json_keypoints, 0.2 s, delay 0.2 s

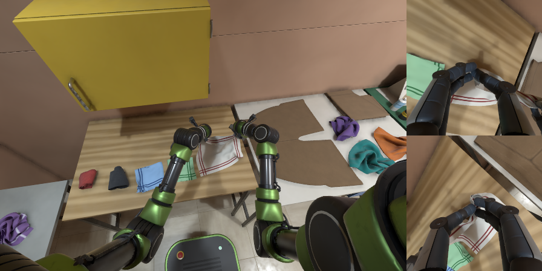R 598 -258 940, 47 -2 -88, -60 -73 -31, 0, tips 0 -6 142, 12 8 145, -12 7 144. L 606 -76 939, 48 -2 -88, 34 -92 21, 0, tips 0 3 143, 12 -4 144, -12 -7 146. Base. Head -9 54. Camera 105 -12 1654, 57 -9 -82, -15 -99 0
{"right": {"points": [541.1, -255.5, 1045.4, 604.0, -250.8, 942.8, 591.9, -265.5, 936.7], "thumb": [0.0, -5.7, 142.3], "index": [11.5, 7.6, 144.6], "middle": [-11.5, 6.7, 144.4]}, "left": {"points": [548.2, -73.6, 1044.3, 609.1, -85.3, 941.1, 602.4, -66.9, 937.0], "thumb": [0.0, 2.9, 142.6], "index": [11.5, -4.2, 144.4], "middle": [-11.5, -7.2, 146.0]}, "base": [0.0, 0.0, 0.000], "head": [-0.152, 0.951]}

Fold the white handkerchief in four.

{"right": {"points": [567.1, -257.2, 1015.5, 635.4, -253.4, 916.4, 623.6, -268.1, 909.7], "thumb": [0.0, -0.3, 140.0], "index": [11.5, 2.5, 142.5], "middle": [-11.5, 1.7, 142.3]}, "left": {"points": [573.9, -74.4, 1014.0, 640.2, -86.9, 914.3, 633.9, -68.5, 909.8], "thumb": [0.0, -3.5, 139.6], "index": [11.5, -0.1, 142.3], "middle": [-11.5, 0.4, 142.7]}, "base": [-0.1, 0.0, 0.000], "head": [-0.152, 0.949]}
